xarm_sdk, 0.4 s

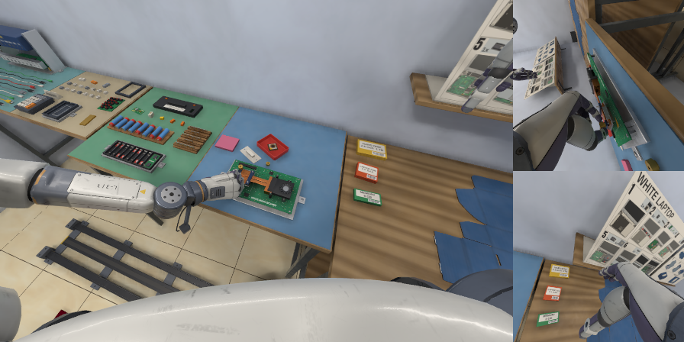R 409 -449 368, 0 0 -100, 62 -79 0, 96, tips 15 -12 123, 21 106 124, 4 106 125, -13 107 122, -28 104 102. L 467 35 56, 83 -24 -50, 28 96 0, 5, tips 16 -32 124, 16 -61 124, 6 -42 71, -10 -40 62, -21 -39 56. Base. Head -5 54. Camera 121 -6 564, 59 -5 -81, -9 -100 0
right.set_servo_cartesian([408.7, -449.3, 367.5, 180.0, -0.1, 38.2])
right.set_gripper_position(850)
right.move_thumb(15.0, -12.0, 123.1)
right.move_index(21.1, 105.6, 124.2)
right.move_middle(4.0, 106.3, 125.3)
right.move_ring(-12.5, 106.7, 121.6)
right.move_little(-28.1, 104.4, 102.2)
left.set_servo_cartesian([466.7, 35.1, 56.5, -179.9, 59.9, 163.7])
left.set_gripper_position(40)
left.move_thumb(16.3, -32.3, 123.6)
left.move_index(15.5, -61.3, 124.4)
left.move_middle(6.3, -42.4, 71.1)
left.move_ring(-9.7, -40.3, 61.9)
left.move_little(-21.3, -39.4, 55.9)
base.move(0.0, 0.0, 0.0)
head.move(-5.1, 53.9)

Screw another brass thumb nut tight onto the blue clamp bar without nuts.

right.set_servo_cartesian([410.0, -449.7, 366.8, 180.0, -0.1, 38.2])
left.set_servo_cartesian([469.5, 33.6, 55.2, -179.9, 59.8, 163.8])
left.set_gripper_position(116)
left.move_thumb(14.4, -26.5, 124.5)
left.move_index(15.0, -67.1, 125.2)
left.move_middle(6.3, -43.9, 73.3)
left.move_ring(-9.7, -40.0, 65.3)
left.move_little(-21.5, -39.4, 59.2)
